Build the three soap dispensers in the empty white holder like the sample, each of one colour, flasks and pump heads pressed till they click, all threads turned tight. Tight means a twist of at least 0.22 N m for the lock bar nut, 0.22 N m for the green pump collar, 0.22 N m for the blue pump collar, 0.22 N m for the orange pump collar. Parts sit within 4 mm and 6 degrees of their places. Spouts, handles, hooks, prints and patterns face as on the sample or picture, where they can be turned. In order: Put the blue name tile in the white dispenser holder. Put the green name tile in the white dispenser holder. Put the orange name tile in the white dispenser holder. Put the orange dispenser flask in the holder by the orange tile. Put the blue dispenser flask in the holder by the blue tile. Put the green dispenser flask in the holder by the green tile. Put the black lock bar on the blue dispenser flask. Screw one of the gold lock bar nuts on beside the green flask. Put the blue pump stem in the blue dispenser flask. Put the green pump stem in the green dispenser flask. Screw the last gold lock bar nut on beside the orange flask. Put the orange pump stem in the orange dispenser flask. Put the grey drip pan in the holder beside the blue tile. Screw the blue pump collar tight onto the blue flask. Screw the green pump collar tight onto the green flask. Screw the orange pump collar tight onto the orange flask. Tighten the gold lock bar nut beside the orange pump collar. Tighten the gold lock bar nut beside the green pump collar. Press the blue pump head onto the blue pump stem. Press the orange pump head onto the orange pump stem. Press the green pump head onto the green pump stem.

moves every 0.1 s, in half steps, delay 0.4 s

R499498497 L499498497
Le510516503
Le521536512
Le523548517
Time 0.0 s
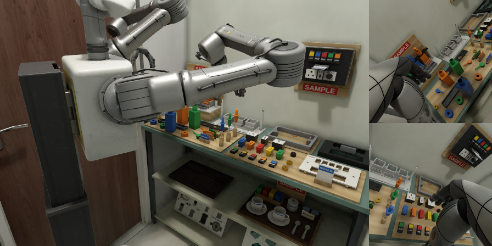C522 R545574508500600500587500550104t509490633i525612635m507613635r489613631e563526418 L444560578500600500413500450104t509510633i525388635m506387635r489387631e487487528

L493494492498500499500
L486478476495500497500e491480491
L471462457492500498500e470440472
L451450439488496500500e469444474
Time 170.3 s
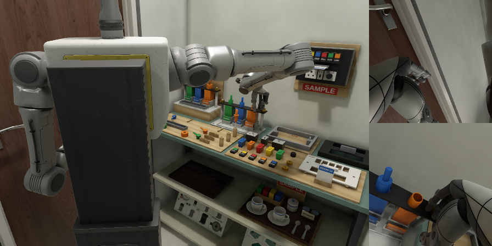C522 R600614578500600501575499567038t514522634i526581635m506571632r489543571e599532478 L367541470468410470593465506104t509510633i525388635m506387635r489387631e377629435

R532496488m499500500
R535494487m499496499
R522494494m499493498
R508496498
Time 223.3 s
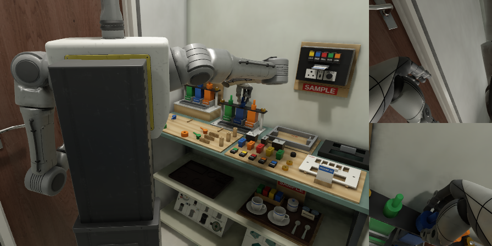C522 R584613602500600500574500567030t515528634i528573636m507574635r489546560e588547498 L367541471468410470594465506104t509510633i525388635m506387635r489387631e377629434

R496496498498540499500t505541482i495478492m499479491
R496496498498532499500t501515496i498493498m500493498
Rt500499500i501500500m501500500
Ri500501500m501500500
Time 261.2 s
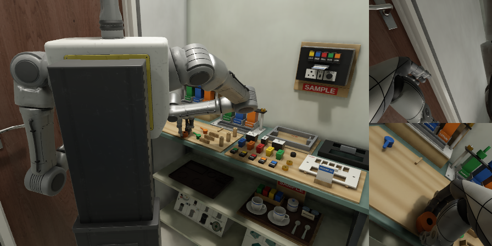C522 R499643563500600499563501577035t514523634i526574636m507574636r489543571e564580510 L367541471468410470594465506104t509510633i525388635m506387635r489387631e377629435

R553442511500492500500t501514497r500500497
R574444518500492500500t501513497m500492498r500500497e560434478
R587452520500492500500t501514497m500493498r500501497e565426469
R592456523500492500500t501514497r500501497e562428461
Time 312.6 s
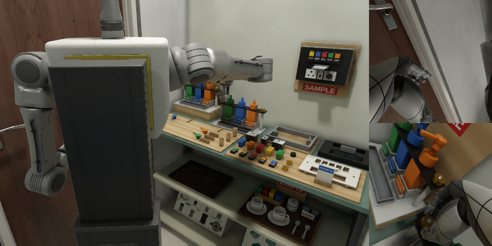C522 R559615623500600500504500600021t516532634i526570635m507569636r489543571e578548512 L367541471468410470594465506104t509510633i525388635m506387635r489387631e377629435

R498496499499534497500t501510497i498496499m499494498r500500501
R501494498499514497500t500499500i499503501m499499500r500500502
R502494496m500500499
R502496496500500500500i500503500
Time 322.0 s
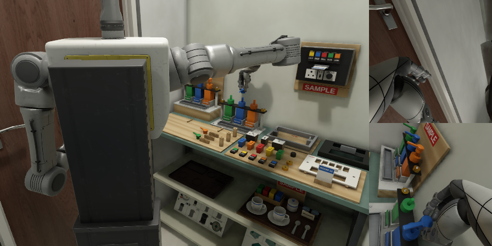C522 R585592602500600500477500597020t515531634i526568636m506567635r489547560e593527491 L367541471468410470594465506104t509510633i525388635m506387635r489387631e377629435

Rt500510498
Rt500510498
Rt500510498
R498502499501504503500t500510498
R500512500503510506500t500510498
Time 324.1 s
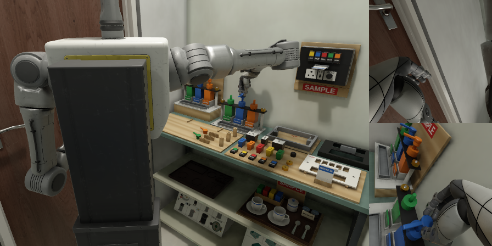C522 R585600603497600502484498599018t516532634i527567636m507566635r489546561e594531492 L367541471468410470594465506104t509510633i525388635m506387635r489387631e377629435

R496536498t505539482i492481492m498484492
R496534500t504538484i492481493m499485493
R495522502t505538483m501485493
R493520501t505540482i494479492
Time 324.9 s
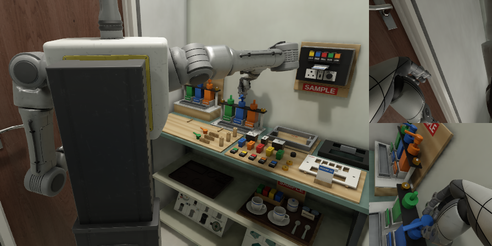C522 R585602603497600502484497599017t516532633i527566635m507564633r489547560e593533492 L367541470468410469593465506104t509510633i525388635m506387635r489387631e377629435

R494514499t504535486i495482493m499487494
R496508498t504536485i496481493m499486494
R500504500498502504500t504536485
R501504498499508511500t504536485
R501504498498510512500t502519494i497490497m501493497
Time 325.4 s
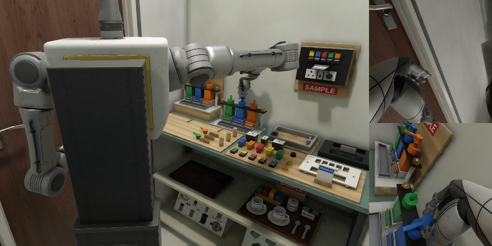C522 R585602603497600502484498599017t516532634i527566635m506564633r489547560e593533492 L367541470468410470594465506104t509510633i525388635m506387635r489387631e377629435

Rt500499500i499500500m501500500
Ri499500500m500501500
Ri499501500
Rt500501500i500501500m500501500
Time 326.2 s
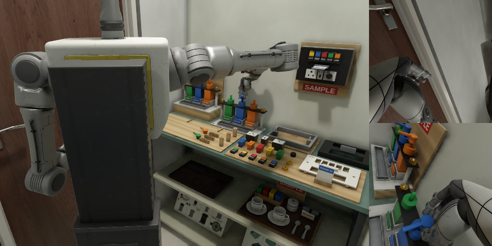C522 R585603603490600500489499599021t515529634i528568636m505565634r489547560e593533492 L367541471468410470594465506104t509510633i525388635m506387635r489387631e377629435

Rt500498501i498505500m501506501r500499506
Ri498500500r500499506
Rr500499505
Rt500501500r500498504
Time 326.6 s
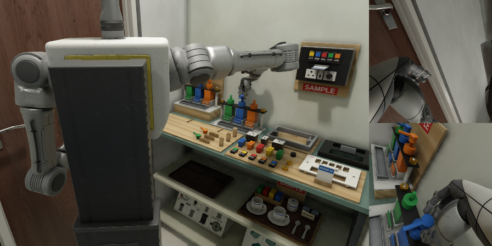C522 R585603603490600500489499599033t514525634i528575635m505574635r489546563e593533492 L367540471468410470594465506104t509510633i525388635m506387635r489387631e377629435

Rr500499502
hold
hold
hold
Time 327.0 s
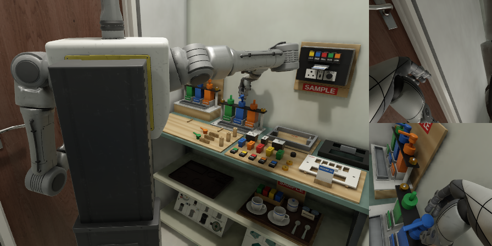C522 R585603603490600500489499599037t514524635i526577635m506577635r489544570e593533492 L367540471468410470594465506104t509510633i525388635m506387635r489387631e377629435

hold
R496480498
R496462498500502500500t500499500i500501500m500501500
R489456491500510500500
R478462486497518501500
R462480477496524500500
R448500469496528500500
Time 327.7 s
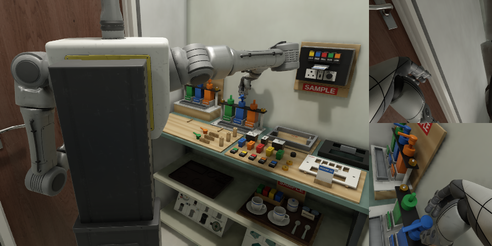C522 R585599603490600500489499599036t514524634i526577635m506577635r489543571e593531492 L367540471468410470594465506104t509510633i525388635m506387635r489387631e377629435

R438518464496532500500
R433526463496536500500
R433530463496536500500e502514501
R433530463495536502500
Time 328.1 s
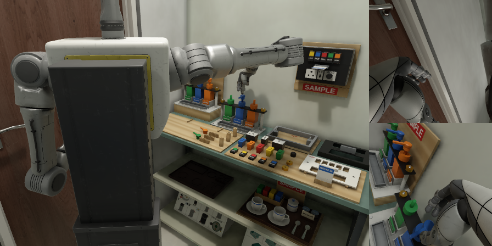C522 R579595600490600499504501600038t514524634i526578635m506578635r489543571e595528489 L367541471468410470594465506104t509510633i525388635m506387635r489387631e377629435

R433528463495536502500
R433530463496538500500
R433530463496538500500
R435530464496536500500
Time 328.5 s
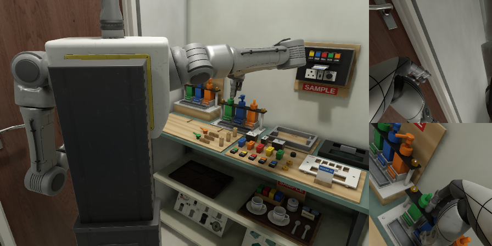C522 R566600592491600499529504595038t514524634i526578635m506578635r489543571e596529486 L367540471468410470594465506104t509510633i525388635m506387635r489387631e377628434

R435532464496536500500
R435536464494536499500e473542545
R437540465494536499500
R440544467494536499500
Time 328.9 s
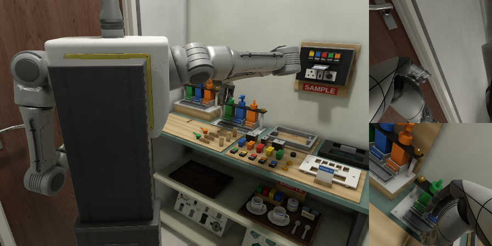C522 R552607584490599499555506583038t514524634i526578635m506578635r489543571e594536490 L367541471468410470594465506104t509510633i525388635m506387635r489387631e377628434

R444550469493536501500
R450556470493536501500
R460560478494534499500
R468560483495532497500
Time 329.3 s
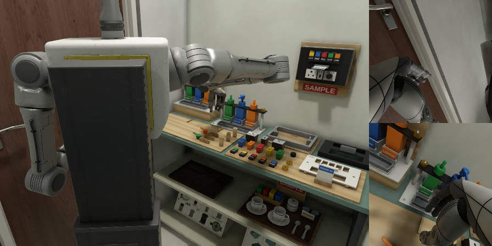C522 R539615577490600499575508565038t514524634i526578635m506578635r489543571e589545498 L367541471468410470593465506104t509510633i525388635m506387635r489387631e377629435

R481550489496526498500e468538521
R489534494498518499500
R497516496498508499500
hold
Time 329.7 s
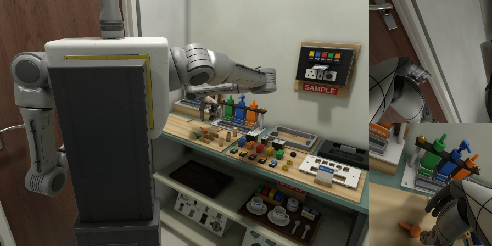C522 R530628572490599497590510543038t514524634i526578635m506578635r489543571e581558506 L367541471468410470593465506104t509510633i525388635m506387635r489387631e377629435

hold
hold
R498506499
R499516497
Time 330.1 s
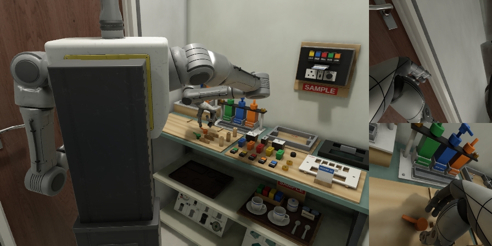C522 R528635570490599497594510532038t514524634i526578635m506578635r489543571e576564508 L367541471468410470594465506104t509510633i525388635m506387635r489387631e377629434

R499522497
R499522497t500503500i500499500m500499500
R499522497t501506500i500496500m500495500
R499520497
Rt501505500i500496500m500495500
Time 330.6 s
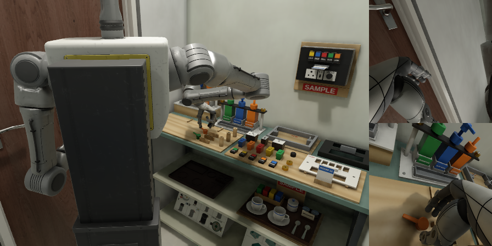C522 R528637570490599497594510533038t514524634i526578635m506578635r489543571e575566508 L367541471468410470594465506104t509510633i525388635m506387635r489387631e377629434

Rt501504500i500496500m500495500
R498498499t501504500i500496500m500495500
Rt501504500i500496500m500495500
Rt500499500i500495500m501500500
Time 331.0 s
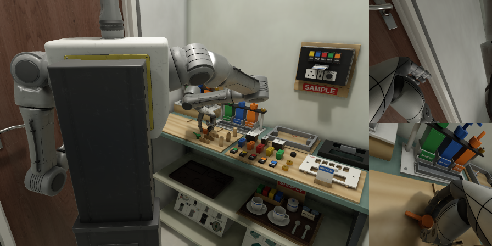C522 R528642570490599497594510532029t515529634i526574635m506574635r489543571e574568508 L367541471468410470594465506104t509510633i525388635m506387635r489387631e377629434

Rt500504499i500499500m500498499
R499496497t501510497i499497499m500496498r500500498
R499480497500494500500t502515496i499497499m500494498r500500497
R501464498500488500500t501511497m500495498r500500497
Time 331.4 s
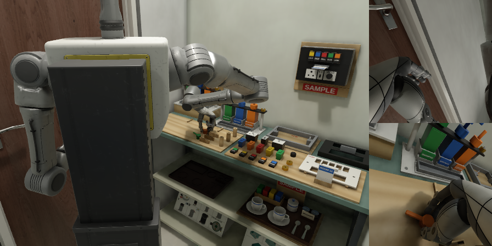C522 R528642571490599497594510533023t515531635i526571635m506570636r489543571e574568508 L367541471468410470594465506104t509510633i525388635m506387635r489387631e377629434

R503450499503478499500t501510497r500500497
R504442500503470499500t501510498i499495498m500494498r500500497
R511436501501466498500t501510498r500500497e532444488
R516436504501464498500
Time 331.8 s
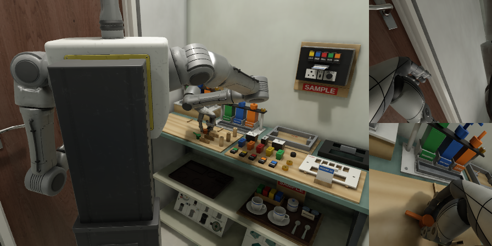C522 R528641570490599496593510534021t516532634i526570636m507570635r489543569e575568507 L367541471468410470594465506104t509510633i525388635m506387635r489387631e377629434

R522436505503462499500t501512497i499495499r500501497
R528440506503462499500t501513497i499494499m499493498r500501497
R536442509503462499500t501514496m499493497
R539446508501464498500t501514496i499493498m499492497r500501498
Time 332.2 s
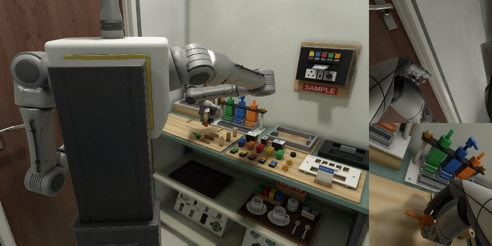C522 R530629571492600496585509552021t516532634i525570635m507570635r489543566e581559505 L367541471468410470594465506104t509510633i525388635m506387635r489387631e377629434

R543450510501464498500t501514496m500492497r500501498
R546454512502462501500t501514496
R551458512502462501500t501514496r500502499
R555462512501464498500t501514496
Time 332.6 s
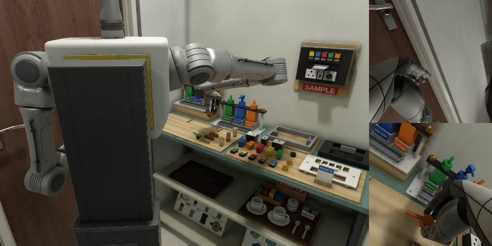C522 R536617573494600496566507574021t516533634i525570635m506570636r489544562e588546498 L367541471468410470594465506104t509510633i525388635m506387635r489387631e377629434

R557466513501464498500t501514496
R556468515500462500500t501514496
R556472515500462500500t501514496
R559474514501464498500t501514496
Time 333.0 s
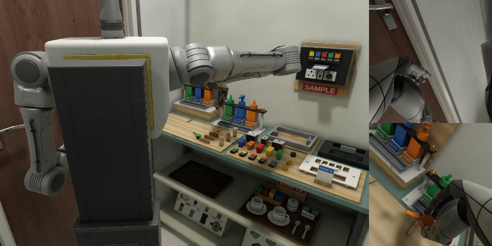C522 R548606576497600495540506592020t516533634i525570635m507569635r489546560e596532487 L367541471468410470594465506104t509510633i525388635m506387635r489387631e377629434

R559476514501464498500t501514496
R559476514500462500500t501514496
R560476515500462500500t501514496
R560476515499462497500t500514496
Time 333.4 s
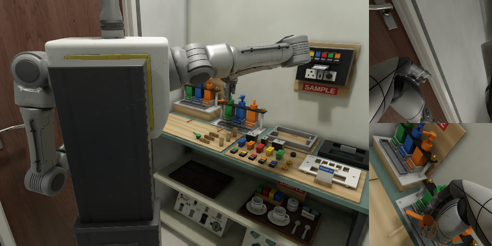C522 R559601579499600494516507599020t516533634i525570635m507569635r489547560e597525482 L367541471468410470594465506104t509510633i525388635m506387635r489387631e377629434

R559476514499462497500t500514496e493488517
R559476514498462499500t500514496
R559476514498462499500t500514496
R556480515496462498500t500513496
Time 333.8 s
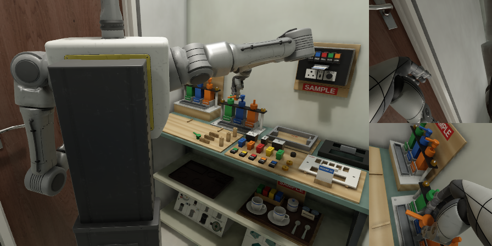C522 R572596583501600493488507599020t516533634i525570635m507569635r489547560e598520479 L367541471468410470594465506104t509510633i525388635m506387635r489387631e377629434

R557484513496464498500t500513496
R552492513498466499500t500514496
R539506508498470499500t500514496
R525516505498476499500t500514496
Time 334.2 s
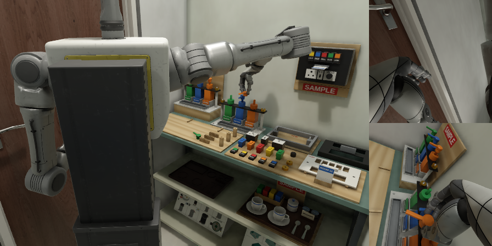C522 R586592587503600493461508592020t516533634i525570635m507569635r489547560e596519483 L367541471468410470594465506104t509510633i525388635m506387635r489387631e377629435

R511512501499488497500t500514496
R501502498499496497500t500514496
Rt500514496
Rt500514496
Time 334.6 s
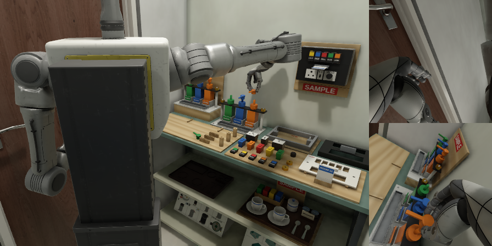C522 R597591590505600492439509579020t516533634i525570635m507569635r489547560e593525492 L367541471468410470594465506104t509510633i525388635m506387635r489387631e377629435

R498500499t500514496
R498510499504500497500t500514496
R499520497505500498500t500514496
R498524495t500514496
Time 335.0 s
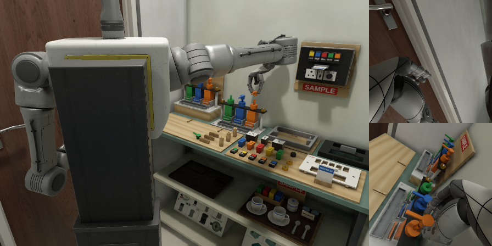C522 R599593591506599492435510575020t516533634i525570635m507569635r489547560e592527495 L367541471468410470594465506104t509510633i525388635m506387635r489387631e377629434

R497522496503500499500t500514496
R496518498t500514496
R498514499t500514496
R499506497t500514496
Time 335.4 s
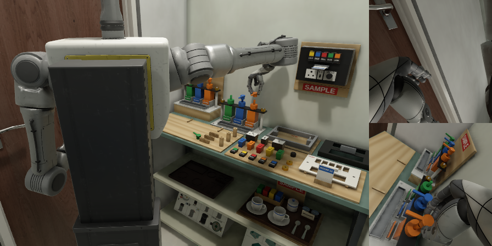C522 R599595591507600494435509575020t516533634i525570635m507569635r489547560e592528494 L367541471468410470594465506104t509510633i525388635m506387635r489387631e377629435

R497500496t500514496i500494498
R497500496t500514496
Rt500514496
Rt500518494i499492498m500491496r500499500
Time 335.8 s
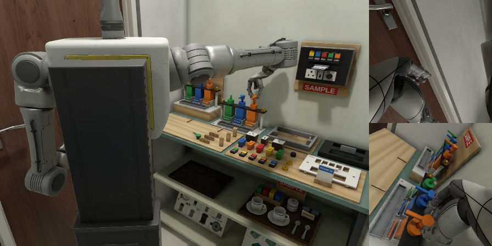C522 R599600591507600495435508575020t516533634i525570635m507569635r489547560e592530494 L367541471468410470594465506104t509510633i525388635m506387635r489387631e377629435

R497506496t502531487i497485495m499484493r500499501
R497512496t504541480i497480493m499479490
R498516499t504541480i497479492
R498520499t504540480m499479490
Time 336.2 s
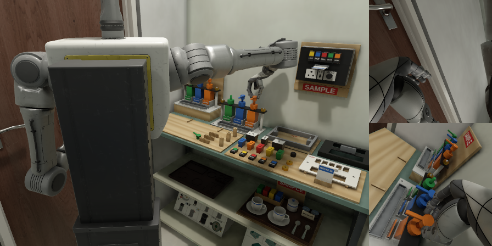C522 R599600591507600495435508575020t516533634i526570635m507569635r489547560e592530494 L367541471468410470594465506104t509510633i525388635m506387635r489387631e377629435

R499524497t504540481r500501499
R499530497t505541480i495480493
R499532497t505540480
R499534497t505540480m501481491
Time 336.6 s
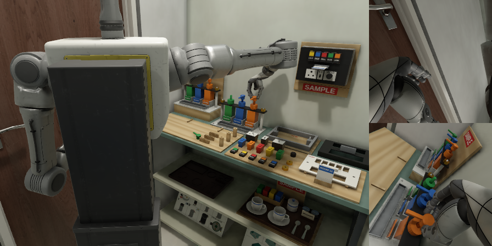C522 R599601591507600496435508575018t516535634i527569635m507569635r489546561e592531494 L367541470468410470593465506104t509510633i525388635m506387635r489387631e377629435

R496530498t505540480
R494520499t505540480
R495518497t505541480
Rt505541480
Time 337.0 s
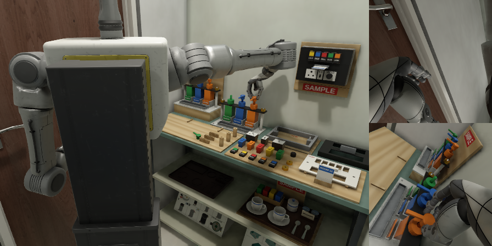C522 R599602591507600496435508576017t516535633i527569635m504567634r489547560e592532495 L367541470468410469593465506104t509510633i525388635m506387635r489387631e377629435

Rt505541480
Rt505541480
Rt505541480
R496524495t505541480
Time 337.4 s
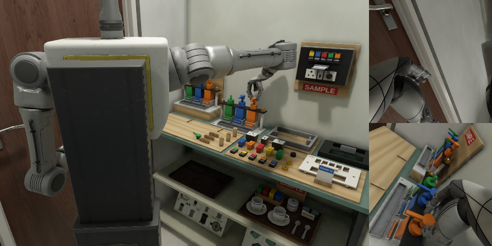C522 R599603591507600496435508576017t516534634i526569635m505567634r489547560e592532494 L367541470468410470593465506104t509510633i525388635m506387635r489387631e377629435

R497528496t505541480e496506507
R499532497t505541480 Le498498499
R499536497t505541480
R497532496t505541479
R495528497t505541479
R495526497t505542479
Rt505542479m500482492
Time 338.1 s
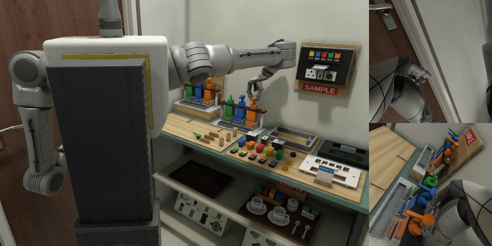C522 R599603591508600496435508576017t516534634i526569635m506567633r489547560e592531495 L367541470468410469593465506104t509510633i525388635m506387635r489387631e377628434

Rt505542479
Rt505542479
Rt505542479
R496520495t505542479
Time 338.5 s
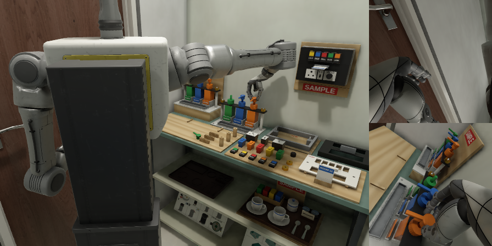C522 R599603591507600496435508576017t516534634i526568634m506566633r489547560e592532495 L367541470468410470593465506104t509510633i525388635m506387635r489387631e377629435

R496514498t505542479
R498508499t505542480
R498504499497500501500t505542479
R499504497499504506500t505542480
R501504498499506511500t504533486i497485495m500486494
R501504498498504508500t501512497i499495499m500495498
R498504499498502504500t500499500i500500499m500500499
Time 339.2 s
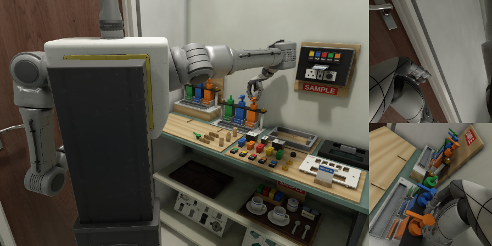C522 R599603591507600496435508575017t516534634i526568635m505566634r489547560e592531495 L367541471468410470594465506104t509510633i525388635m506387635r489387631e377629435

Ri500501500m500501500
Rt500499500
Ri500501500m500501500
Rt500498500i500503500m500503500
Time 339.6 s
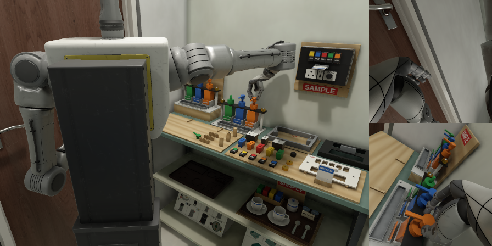C522 R599602591502600494437506577018t516534634i527569635m505567634r489547560e591532496 L367540471468410470594465506104t509510633i525388635m506387635r489387631e377629435

Rt499493499i500507500m501507500r500498503
Rt499492499i499507500m501508501r500497507
Rt499495500i499504500m501505501r500497507
Rt500499500i499500500m501502501r500498507
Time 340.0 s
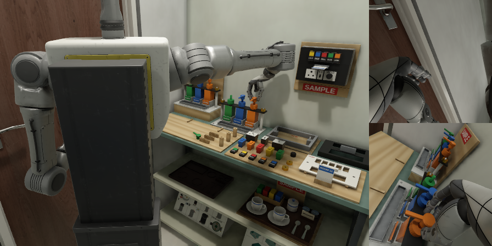C522 R599603591501600494437506577022t515531634i527570635m505568634r489547560e591533496 L367540471468410470594465506104t509510633i525388635m506387635r489387631e377629435

Rt500501501
Rr500500503
hold
Rr500500501
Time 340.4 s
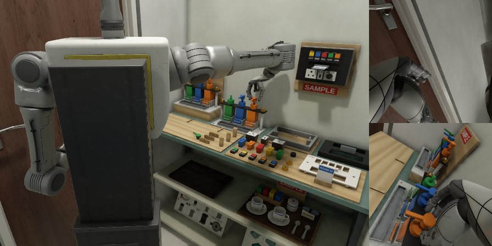C522 R599603591501600494437506577037t514524633i526577635m506576634r489544566e591533496 L367540471468410470594465506104t509510633i525388635m506387635r489387631e377629434

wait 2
R497480496
R496462495t500499500i500501501m500501501
R488452493500506500500
R477456487501516498500i500501500m500501500e514462471
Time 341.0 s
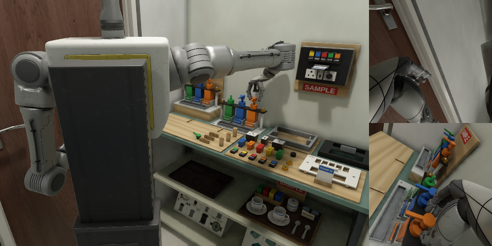C522 R599603591501600494437506577035t514525634i526576635m507576635r489543571e591533496 L367540471468410470594465506104t509510633i525388635m506387635r489387631e377629434

R453472477503524499500e520452452
R430490466503528499500e521458441
R416508458501532498500e517466443
R409520457503536499500e513472452
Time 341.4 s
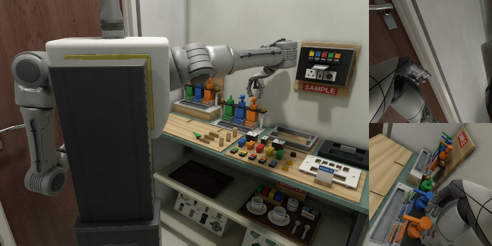C522 R598597591501600494438506579037t514524634i526577636m507577636r489543571e593529493 L367541471468410470594465506104t509510633i525388635m506387635r489387631e377629434

R405522457503536499500e509480464
R403522456502536501500
R403524456504538502500
R403524456504538502500
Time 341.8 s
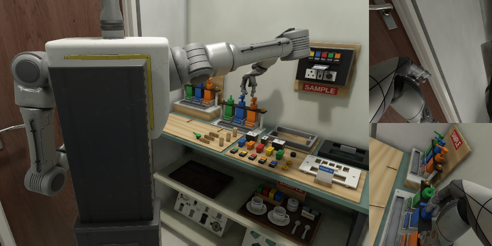C522 R585595585502600494456506590038t514524634i526577635m507577635r489543571e597519481 L367541471468410470594465506104t509510633i525388635m506387635r489387631e377629434

R404522459502536501500
R406524460503536499500
R409528462503538499500
R410532460503538499500
